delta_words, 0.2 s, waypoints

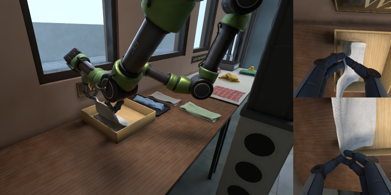R -146 375 692, -14 99 -9, 67 16 72, 0, tips 0 -2 143, 12 12 144, -12 5 146. L -291 376 828, -4 100 3, 69 1 72, 0, tips 0 14 143, 12 -1 145, -12 1 144. Base. Camera 546, 2 41 91, 100 -4 0

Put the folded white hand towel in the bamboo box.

R left 8 down 11 near 8 tipaway 0t500523485i500486494m500478488 L left 7 down 11 near 9 tipaway 0t500476487i500519489m500518489 B500500500
